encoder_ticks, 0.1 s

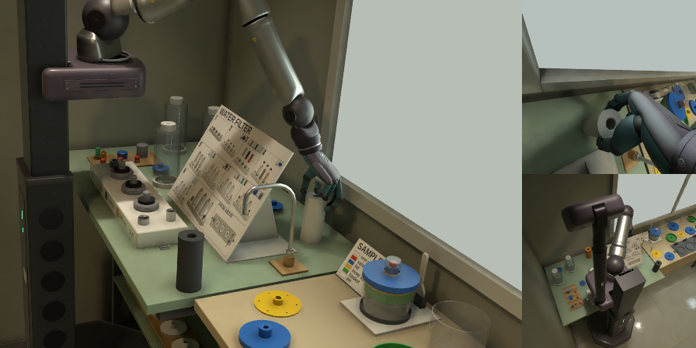R joints 39 68 -5 79 23 8 -17, 498 -388 109, -14 14 -98, 70 -69 -20, 49, tips 15 15 124, 24 78 125, 6 78 125, -10 40 62, -21 40 56. Torso joints 885. Base. Camera -364 -1664 744, 45 82 -35, 89 -45 8
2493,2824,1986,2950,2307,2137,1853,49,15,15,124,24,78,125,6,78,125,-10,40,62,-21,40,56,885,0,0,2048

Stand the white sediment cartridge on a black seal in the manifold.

2491,2810,1984,2962,2307,2141,1854,33,16,36,120,23,66,123,5,67,123,-10,40,59,-21,40,54,885,0,0,2048
